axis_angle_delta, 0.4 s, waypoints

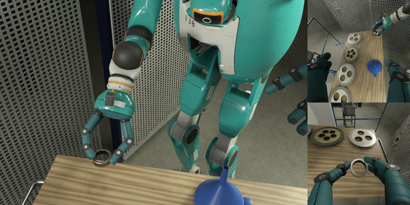R 609 52 893, 73 31 -61, 49 -86 15, 33, tips 0 -27 145, 12 20 145, -12 27 147. L 451 350 1111, 63 -43 -64, -74 -57 -35, 126, tips 0 75 145, 12 -74 147, -12 -74 147. Camera 903 449 1474, -57 -48 -66, -64 77 0

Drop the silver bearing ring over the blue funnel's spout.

right position: -5.4 8.2 3.2; rotation: -0.01 -0.01 1.00 8.3; gripper: 1.8; thumb: 0.0 0.8 -0.2; index: 0.0 -0.1 -0.1; middle: 0.0 -0.8 -0.2
left position: 0.0 0.0 0.0
